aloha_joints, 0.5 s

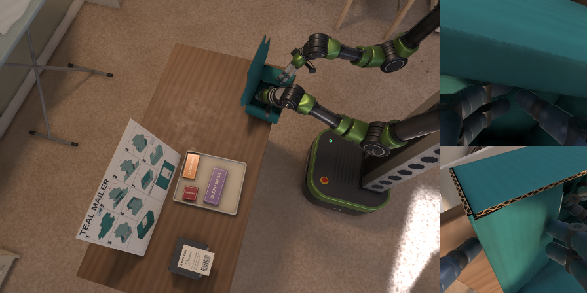R joints -20 7 105 -24 -102 -56, 563 -71 65, 46 33 -82, 13 89 43, 60, tips 0 -39 145, 12 38 147, -12 37 147. L joints -12 10 92 6 -53 -157, 610 47 25, 11 -38 -92, 99 8 9, 3, tips 0 10 145, 12 -9 146, -12 -9 147. Torso joints 631. Base. Camera 602 766 1197, 11 -36 -93, -96 -27 -1
[-0.212, 0.176, 1.601, 0.110, -0.918, -2.748, 0.02, 0.000, 0.010, 0.145, 0.012, -0.009, 0.146, -0.012, -0.009, 0.147, -0.346, 0.121, 1.839, -0.418, -1.783, -0.970, 0.47, 0.000, -0.039, 0.145, 0.012, 0.038, 0.147, -0.012, 0.037, 0.147, 0.631, 0.000, 0.000, 0.000]

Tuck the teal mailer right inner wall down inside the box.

[-0.210, 0.174, 1.580, 0.113, -0.902, -2.753, 0.07, 0.000, 0.011, 0.146, 0.012, -0.020, 0.152, -0.012, -0.009, 0.147, -0.404, 0.176, 1.721, -0.560, -1.830, -0.996, 0.44, 0.000, -0.039, 0.145, 0.012, 0.037, 0.146, -0.012, 0.029, 0.147, 0.630, 0.000, 0.000, 0.000]
